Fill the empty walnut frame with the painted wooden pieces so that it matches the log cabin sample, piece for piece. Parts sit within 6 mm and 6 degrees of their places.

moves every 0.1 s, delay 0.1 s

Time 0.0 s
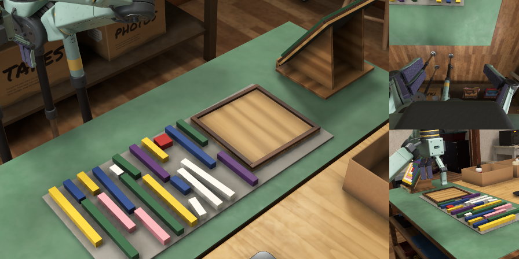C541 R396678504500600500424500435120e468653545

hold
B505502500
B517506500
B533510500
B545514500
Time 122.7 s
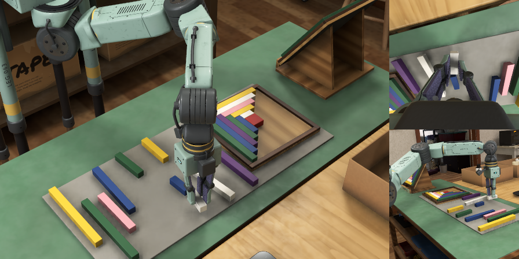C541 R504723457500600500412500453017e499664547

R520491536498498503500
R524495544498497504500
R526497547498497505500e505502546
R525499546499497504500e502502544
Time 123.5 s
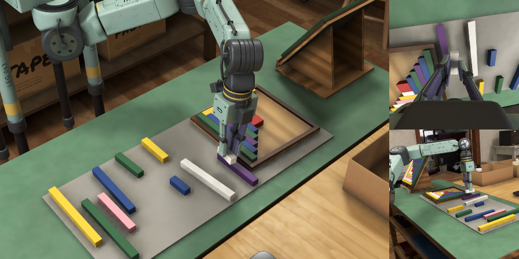C541 R523719491490599493416488446017e502666579

R525500546498498504500e495507534
R525500546498497503500
R525500545498497503500e493505529
R525501546498497504500e492501526
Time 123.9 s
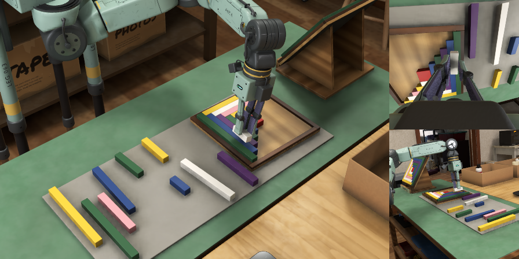C541 R534719510486598489419482444017e500669594

R526501546498497504500e492501523
R524502544498497503500e493505521
R521504538499498503500e495507515
R516504529499498502500
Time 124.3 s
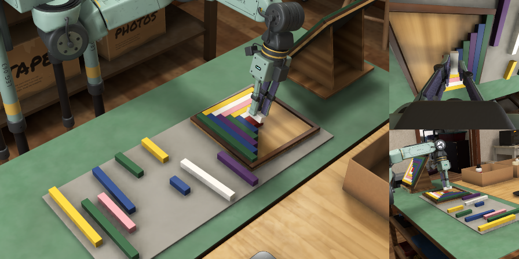C541 R544720529481597485423476441017e497671605

R511503520
R506502511
R503501504500500500500
hold
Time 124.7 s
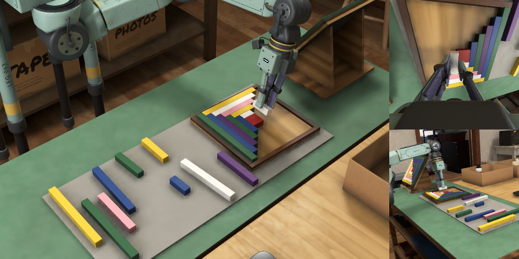C541 R548721536480597484424474441017e496673608

hold
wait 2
R500506500
R499512500
R499515500
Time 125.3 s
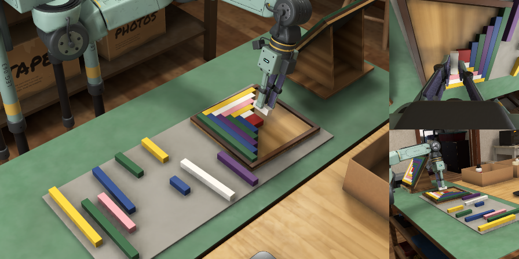C541 R548722536480597484424474441017e496673608

R500512500
R499508501
R498505503
hold
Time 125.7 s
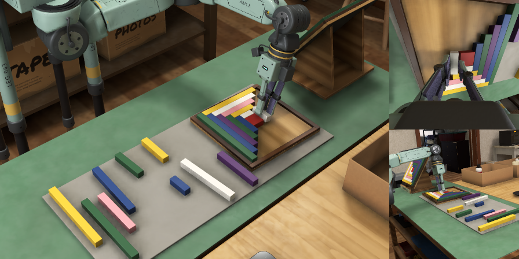C541 R548727536480597484424474441017e496676609

R499501501500500500510
R500501500500500500507
hold
hold
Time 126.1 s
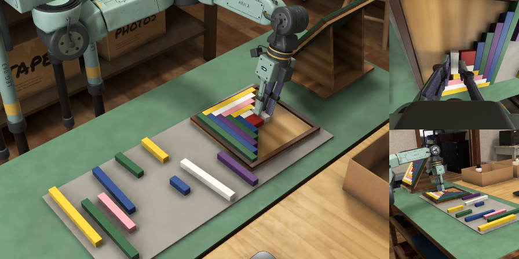C541 R547728537480597484424474441023e496677610

R499499499
R496499497e500495499
R493500495
R494500496
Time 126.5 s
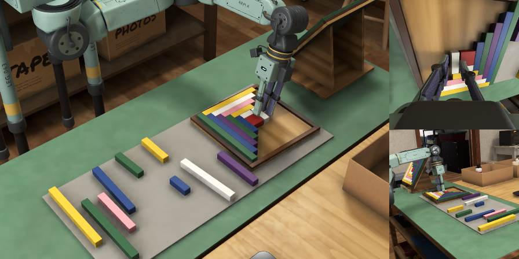C541 R547727536480597484424474441024e496675610

hold
R501500500
R503499502
R505492503
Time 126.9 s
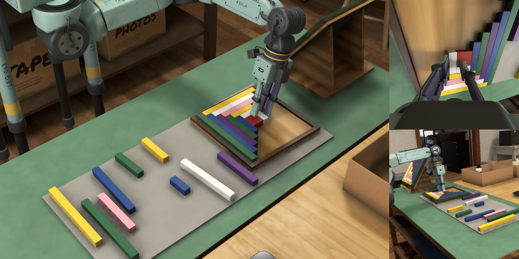C541 R546727535480597484424474440024e496675610

R504485503
R496486494501500499500
R485492482502499498500e500489495
R475495469503499497500e501488492
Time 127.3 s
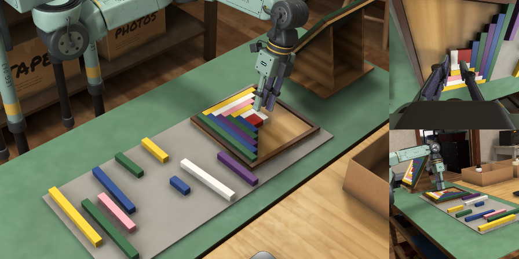C541 R546723535480597484424475440024e496674609

R468497463503499497500e502489490
R466498460503499497500e503489486
R466499460503499497500e504489483
R465500459503499497500e504487480
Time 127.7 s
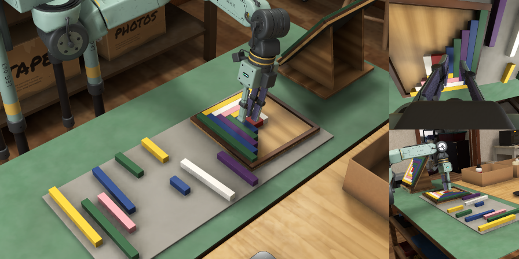C541 R533722519485598489424482438024e497668603

R466500459502499496500e505488477
R466500460502498496500e505488474
R466500460503498497500e506491470
R466500460503499497500e509502466
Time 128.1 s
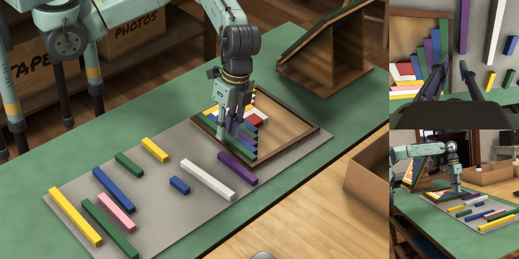C541 R520722505491599492424488436024e498664596

R466500459503499497500e509504463
R466502460503499496500e506499461
R466504461503499496500e502492459
R470507465502499497500e502499462
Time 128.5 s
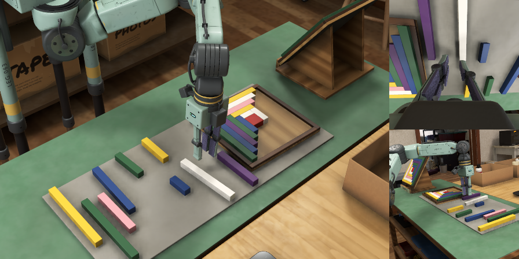C541 R506722488496600497425495434024e501663580

R475508470502499498500e505512466
R483507479501499499500e504513476
R488505486500500499500e502508485
R495503495500500499500e500502494
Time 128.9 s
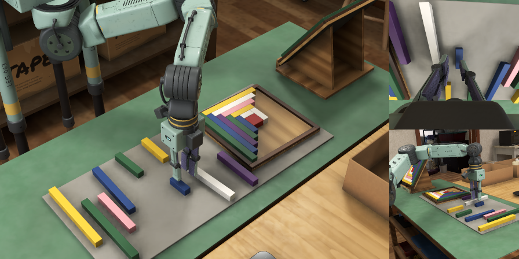C541 R495725476499600500426499433024e502665566

R498501498
hold
hold
hold
R500504500500499500500
